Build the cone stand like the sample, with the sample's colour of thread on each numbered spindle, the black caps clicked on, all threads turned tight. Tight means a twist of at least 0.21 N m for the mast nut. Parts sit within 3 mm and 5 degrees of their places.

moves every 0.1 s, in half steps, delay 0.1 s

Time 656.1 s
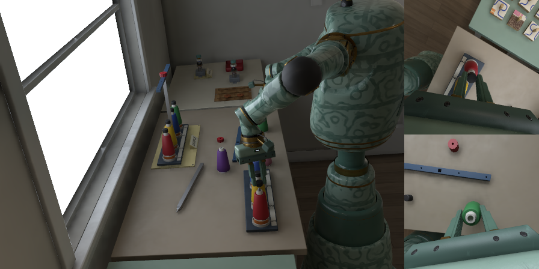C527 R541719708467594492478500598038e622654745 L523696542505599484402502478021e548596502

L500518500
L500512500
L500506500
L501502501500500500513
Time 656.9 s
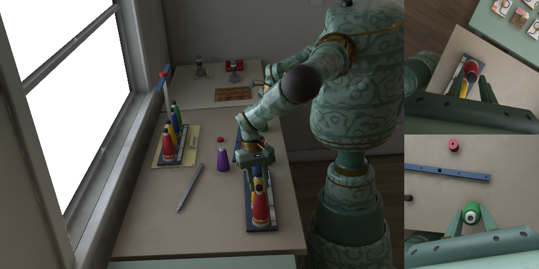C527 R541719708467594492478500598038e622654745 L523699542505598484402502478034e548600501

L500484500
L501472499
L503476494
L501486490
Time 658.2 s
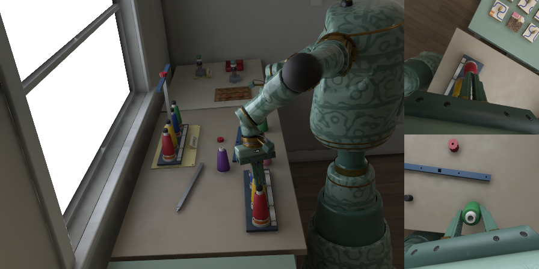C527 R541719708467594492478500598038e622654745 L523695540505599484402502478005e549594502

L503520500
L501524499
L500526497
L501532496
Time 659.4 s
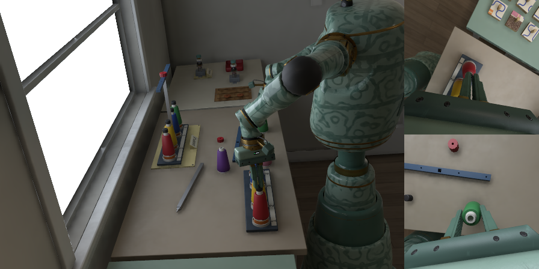C527 R541719708467594492478500598038e621654745 L522696540504598483402500479005e548595502

R500494500 L500488500
R501468499 L487468494500508500500
R500436494 L467450486501520501539
R496408475500494500500 L438438471503536503500
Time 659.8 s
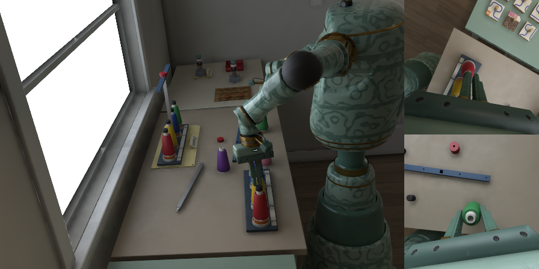C527 R541715708467594493478500598038e622653746 L520692539503599483402500482005e549592502

R492392455501490499500 L413432459502548504500
R490386437501486499500 L400428453502556504500
R488392430500484497500 L401424457502562504500
R487404416500480497500 L408412468499570507500
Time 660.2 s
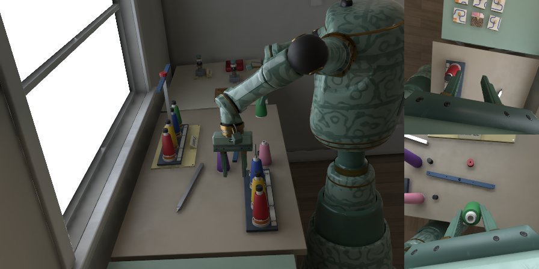C527 R539693698468594490470500596038e615647748 L502678531495599485402498518044e553583503

R486418404501478499500 L417404479498576509500
R484444389501474499500 L421396486493580510500
R482468376500470497500 L427390494491584510500e509516490
R480488369499470499500 L448390510484588512500e511510491
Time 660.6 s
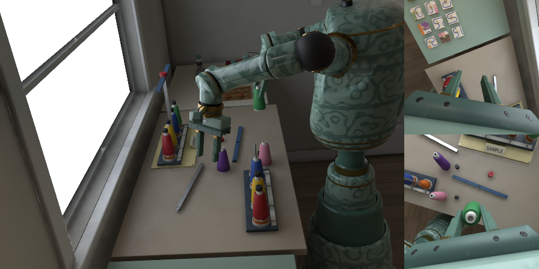C527 R536679677471595486455499589038e596642743 L484657527482598489425494566044e556582502

R482496368500470500500 L470392527482588514500
R483500369499468501500e421516408 L488410532484572512500
R483498372499468501500e431516403 L494438524488548508500
R482500368499470501500 L498468514495526503500
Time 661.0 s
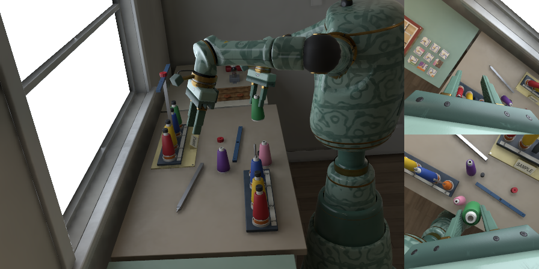C527 R532678650476595480436500577038e577644727 L478637532468595492472499596044e559583501

R479498368499470501500
R480500372497470503500 L500500500500502500500
R484498380496472504500
R488502409496480502500e484510422
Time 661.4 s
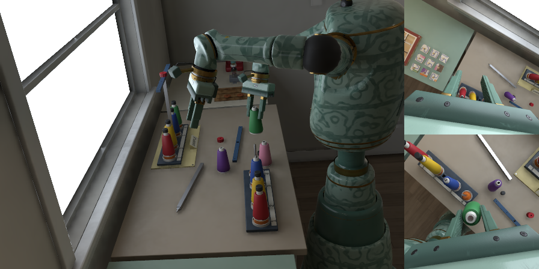C527 R528678623480595475421500561038e564645704 L478635533467594493479500598044e559583501

R491504438496486502500e494512444
R494504471
R498502493499498501500
hold
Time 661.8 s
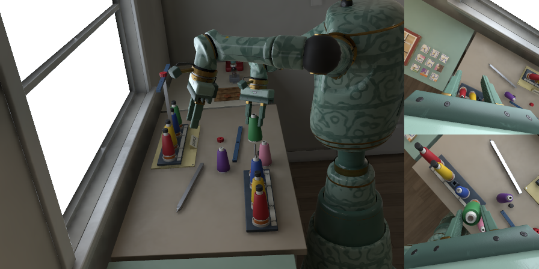C527 R526679611482594471416500554038e562646692 L478635533467594493479500598044e559583501

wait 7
L501498501
hold
hold
hold
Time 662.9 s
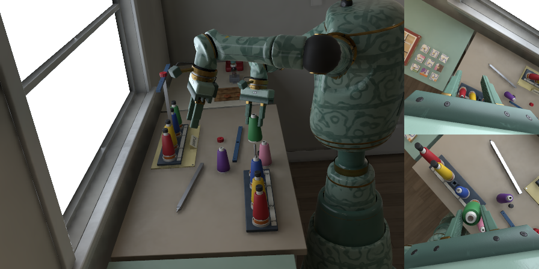C527 R526679612481594471416500554038e562646692 L478635533467594493479500598044e559583501

R497500497
R494504495
R497510495
R499518499
R501520501
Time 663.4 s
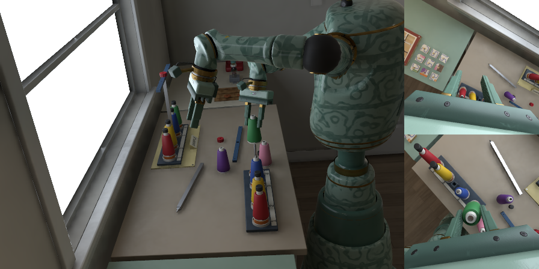C527 R525680611482594471416500554038e562647691 L478635533467594493479500598044e559583501

R501522501
R500534500
R500554500
R501574501
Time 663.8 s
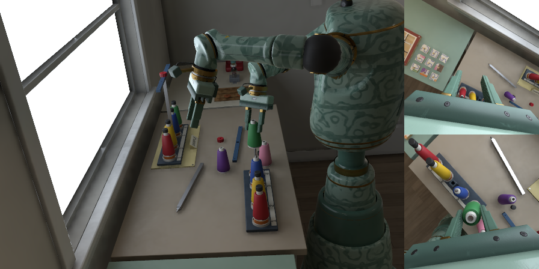C527 R525685611482594471416500554038e564650691 L478635533467594493479500598044e559583501

R501586501
R501580501e529540491
R501568501e525534490
R501550501
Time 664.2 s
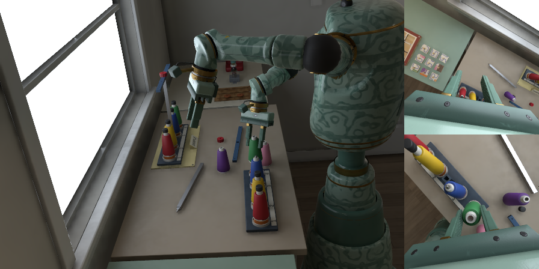C527 R525704611482594471416500554038e571659689 L478634533467594493479500598044e559583501

R501534501
R500516500
hold
hold
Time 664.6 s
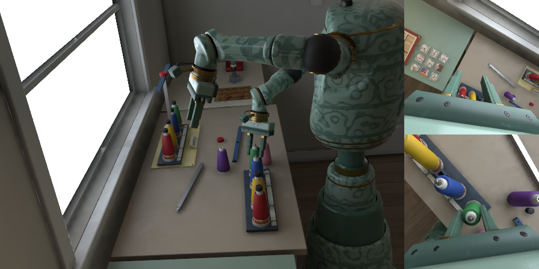C527 R525710611482594471416500554038e572661689 L478635533467594493479500598044e559583501

R501498501
R501498501500500500516
hold
hold
hold
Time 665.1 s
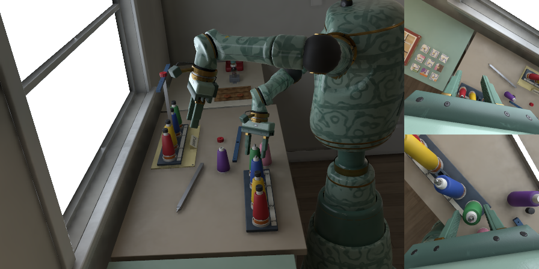C527 R525710611482594471416500554054e572661689 L478635533467594493479500598044e559583501

R500494500
R500468500
R500434500
R501400501
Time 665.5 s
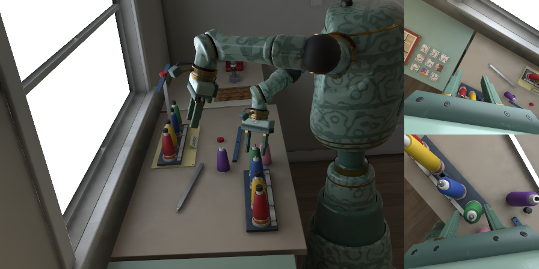C527 R525706611481594471416500554054e571660689 L478635533467594493479500598044e559583501

R503382508500502500500
R510402546495512506500e489470554
R517438588488522513490e526502596
R525472616483528519500e562528623 L503498503
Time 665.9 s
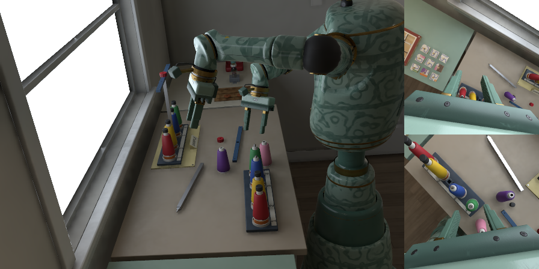C527 R526685617477592470419499559054e566652695 L478635532467594493479500598044e559583501

R525492625480530519500e590536624
R523524615481528515500e611546607
R521554599484524515500
R517588580486518512500
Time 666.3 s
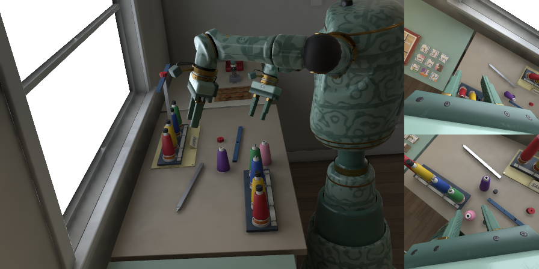C527 R531686641458584465433498574044e583659719 L478634533467594493479500598044e559583501

R515608564488514511500
R511618550490512508500
R511614539493510507500e578528506
R506592524e551522494
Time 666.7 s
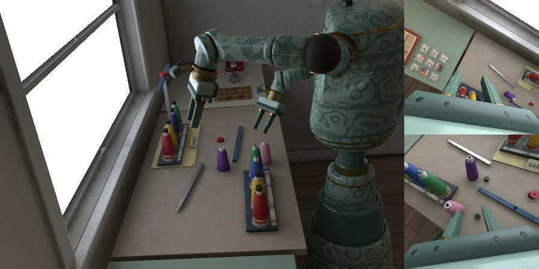C527 R534708654449578463441500581044e607667729 L478635533467594493479500598044e559583501

R503566511499502501500e526516492
R502536504
hold
hold
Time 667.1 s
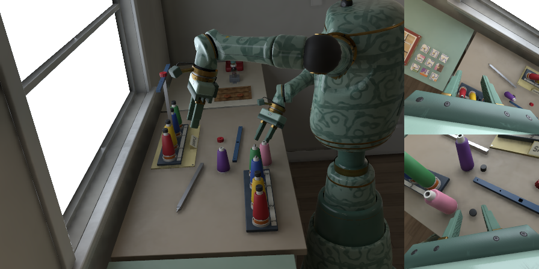C527 R534721656447577463443500582044e614671728 L478635533467594493479500598044e559583501

hold
hold
Le500514494
Le494536489
Le491552486
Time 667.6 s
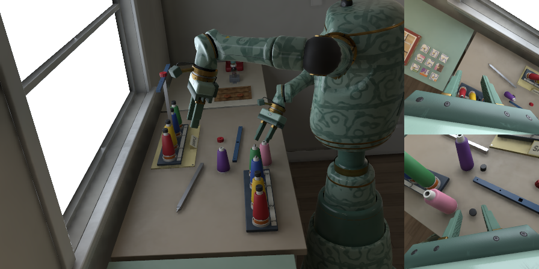C527 R534720656447577463443500582044e614671728 L478635533467594493479500598044e559584500

L501500499e488554489
Le490552491
Le488544495
L500500500e490538496
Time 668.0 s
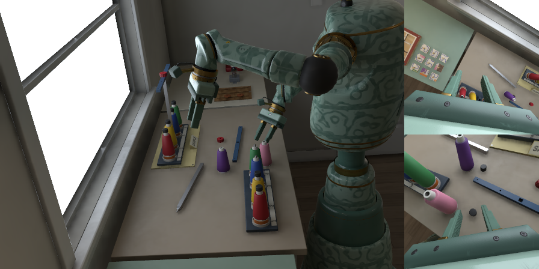C527 R534720656447577463443500582044e614671728 L478634533467594493480500598044e557595498

Le490530499
Le493524499
L503506508500498500500
L504520531501492499500
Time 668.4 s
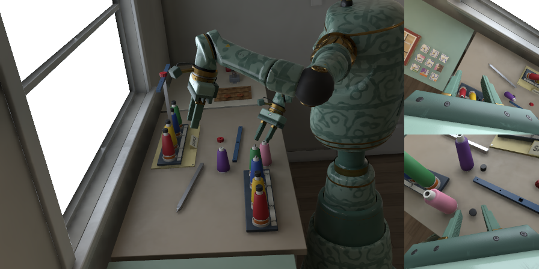C527 R534720656447577463443500582044e614671728 L478635533467594493479500598044e555601498

L509540559503484497500
R500500500 L509556586504480496500
L511564601505476494500
L513568611507472495500e425564545
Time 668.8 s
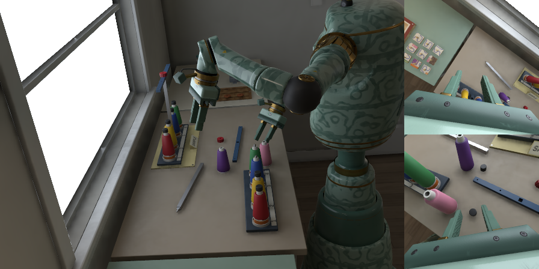C527 R534720656447577463443500582044e614671728 L480644547470595492468498595044e548607500

L516566611505470497500
L515562613504470496500
L516564614505468494500
L513562614507468495500
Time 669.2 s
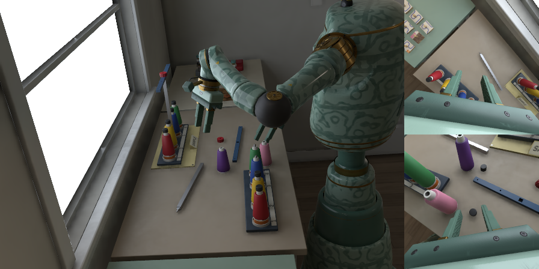C527 R534720656447577463443500582044e613671728 L483658570476596489449497586044e532620512

L515560613505470497500
L516560614504470496500
L516562617504470496500
L515562615504470496500
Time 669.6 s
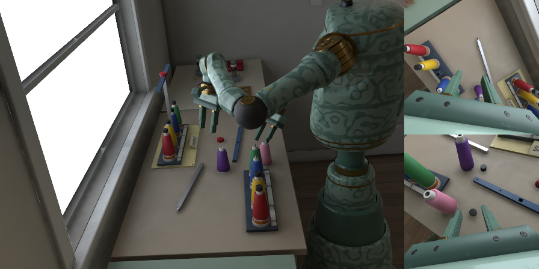C527 R534720656447577463443500582044e613671728 L486671594482597487431497572044e519629530

L515560613503470497500
L516562614503468497500
L515566613504470498500
L513572606504472498500
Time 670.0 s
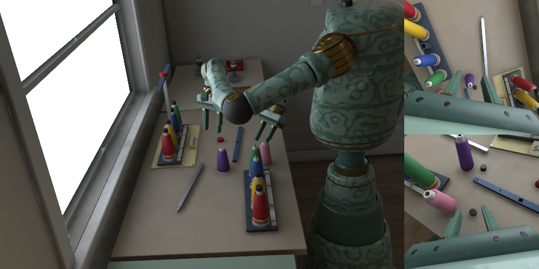C527 R534720656447577463443500582044e614671728 L489684618487598485417498555044e512635552

L514580601503472497500
L513588593503474497500e525554601
L512596586501478499500e539562597
L510600573501480499500
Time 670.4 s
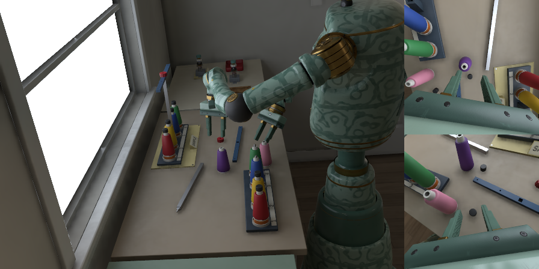C527 R534720656447577463443500582044e614671728 L492701639493598483408500539044e513644575

L507598558503484500500
L505580534
L502560513
L499530501
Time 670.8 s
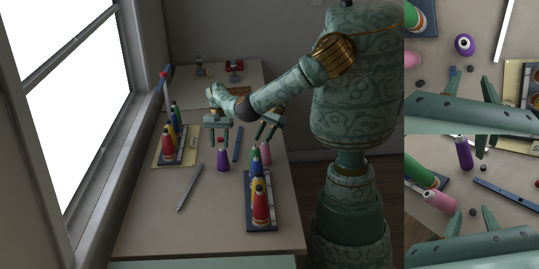C527 R534721656447577463443500582044e614671728 L494719649495598483405500530044e522653591

L497510497
hold
L501500499500498500500
hold
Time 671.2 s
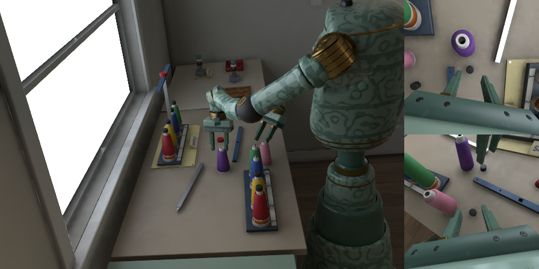C527 R534720656447577463443500582044e614671728 L493722649494598483405500530044e523654592

hold
R492526490 L501526493501500499500
R486550485 L502552486
R488556486 L502560489
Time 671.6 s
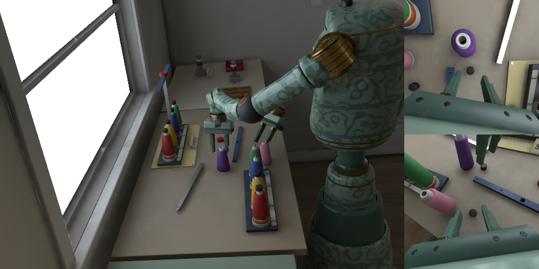C527 R533724655447577463443500582044e613671727 L494725648495599483404500530044e523655592

R495546493 L501548496
R500526500 L501526499
hold
L500500500
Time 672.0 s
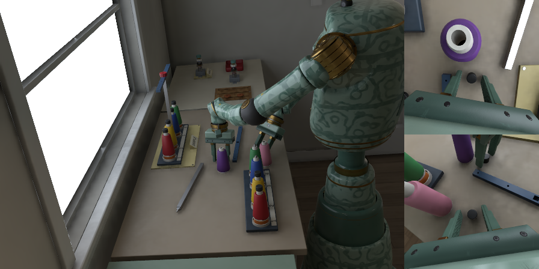C527 R532732654447577463443500582044e612674723 L494733647495599484404500530044e526658594

R501500499
hold
R501500501500500500468 L500498500500502500468
hold
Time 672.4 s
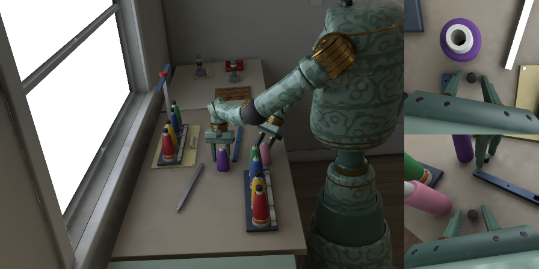C527 R532732654447577463443500582044e612674723 L494734647495599484405500530042e526658594

L501498499500500500500
hold
hold
L500500500
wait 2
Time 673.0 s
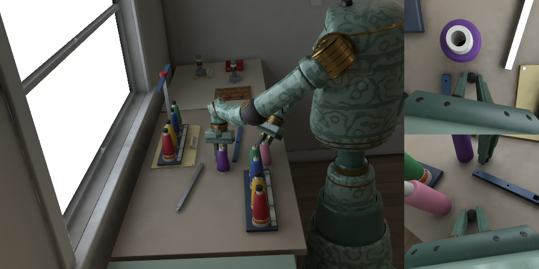C527 R532732654447577463443500582021e612674723 L494734647495599484405500530021e526658594

L503470500
L508440497
L530418487500506500500
L557410476500510500500
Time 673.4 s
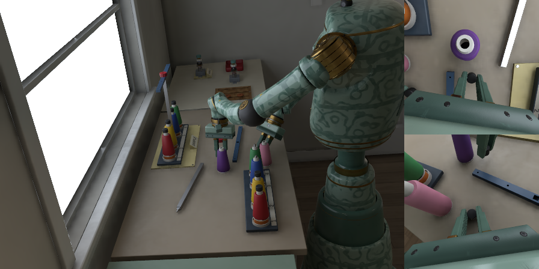C527 R532732654447577463443500582021e612674723 L495726647495599484405500531021e525657591

L573410469499512499500e472482435
L582410466499514499500
L583414464497516497500
L584420460498516496500
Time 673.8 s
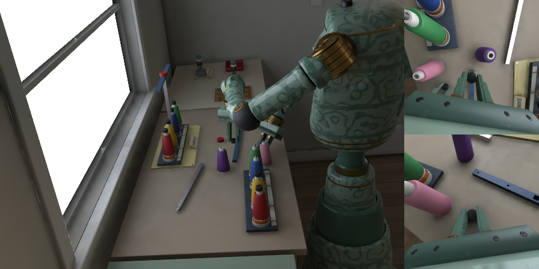C527 R532732654447577463443500582021e612674723 L510707641492599486408498540021e519654577

L588444447497522497500
L591468431499530499500
L575480417499540499500e502494432
L551480414497542497500e506496427
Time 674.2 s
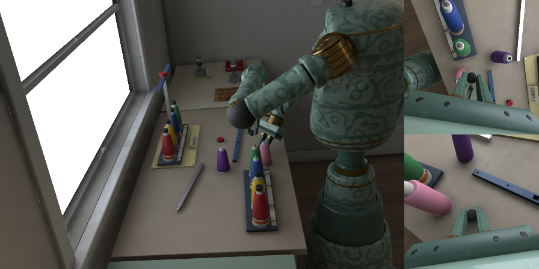C527 R532732654447577463443500582021e612674723 L528696629489599487417498556021e515647568

L520478427496536499500e505490435
L496480451497526500500
L490486475497514500500
hold
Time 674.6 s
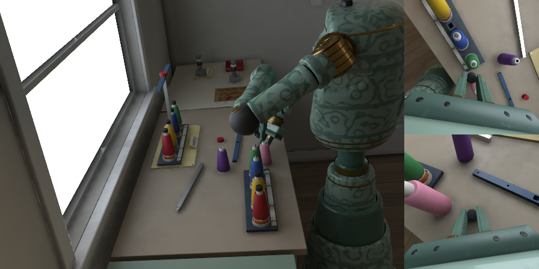C527 R532732654447577463443500582021e612674723 L531692616487599489432499574021e516645554

hold
hold
hold
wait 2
L485502487
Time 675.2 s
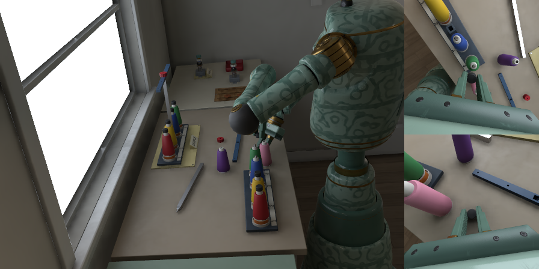C527 R532732654447577463443500582021e612674723 L530692615487598488433500574021e516645553

L472508477499500499500
L478514480
L491520492
L500522500
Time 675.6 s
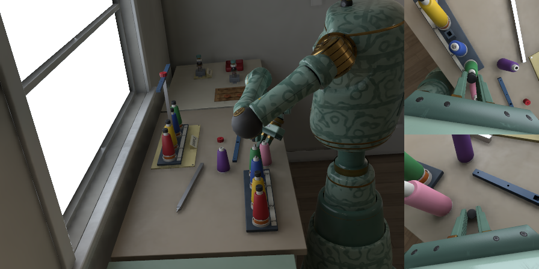C527 R532732654447577463443500582021e612674723 L526694612487598488433501574021e517645549

L501522501
L500518500
L500512500
hold
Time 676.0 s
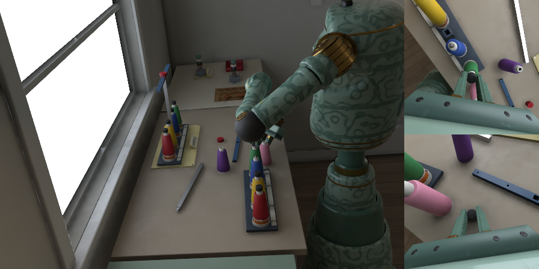C527 R532732654447577463443500582021e612674723 L526698612487598488433501574021e519649548

L501502499500500500513
hold
hold
hold
L500496500
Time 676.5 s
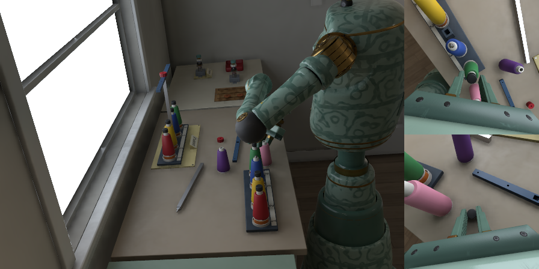C527 R532732654447577463443500582021e612674723 L526699612487598488433501574034e520649548

L500484500
L500472500
L497476497
L494486495
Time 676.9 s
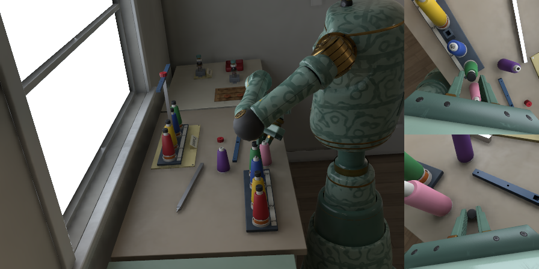C527 R532732654447577463443500582021e612674723 L526695612487598488433500574034e518647548

L494494495
hold
hold
L501498501500500500473
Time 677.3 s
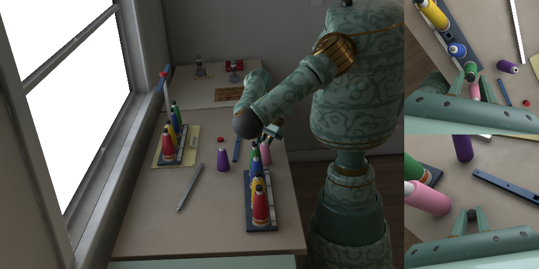C527 R532732654447577463443500582021e612674723 L525694611487598488433501574034e518645547

hold
hold
hold
L500502500
L501510499
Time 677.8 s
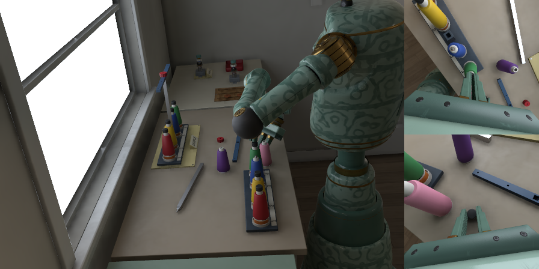C527 R532732654447577463443500582021e612674723 L525694612487598488433501574004e518645547

L501520499e513522498
L500524497e515524498
L499524499
L500530497
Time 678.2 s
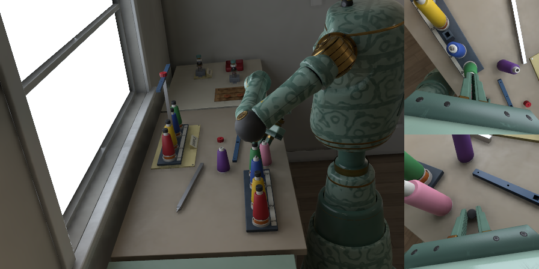C527 R532732654447577463443500582021e612674723 L525696612487598488433500574004e519648547

L498536496
hold
L496502502500500500500
hold
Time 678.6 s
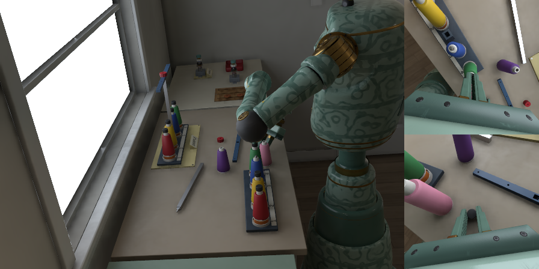C527 R533732654447577463443500582021e612674723 L525696612487598488433500574004e519648546

L496502502
hold
hold
L501496499
